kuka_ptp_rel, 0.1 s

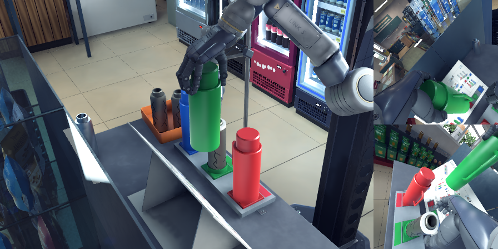R joints 42 41 -78 98 47 -68 -9, 465 -41 218, 0 0 -100, 59 81 0, 72, tips 15 4 124, 21 92 125, 4 91 125, -12 89 122, -28 90 109. L joints 19 65 -43 90 37 -98 23, 575 97 425, 0 0 -100, -97 26 0, 69, tips 15 -5 125, 21 -88 125, 4 -88 125, -13 -83 122, -27 -81 111. Torso joints 797. Base. Camera 955 801 844, -35 -75 -55, -89 45 -6

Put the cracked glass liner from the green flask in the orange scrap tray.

R: PTP_REL {A1 0.71, A2 -1.15, A3 -0.85, A4 -1.03, A5 -0.58, A6 1.29, A7 -1.16}
R: GRIP(64.0)
R: SET_thumb({thumb_x 0.3, thumb_y 2.1, thumb_z 0.0})
R: SET_index({index_x -0.5, index_y -1.3, index_z 0.0})
R: SET_middle({middle_x 0.0, middle_y -1.4, middle_z 0.0})
R: SET_ring({ring_x 0.0, ring_y -1.2, ring_z 0.0})
R: SET_little({little_x 0.1, little_y -3.5, little_z 0.3})
L: GRIP(53.5)
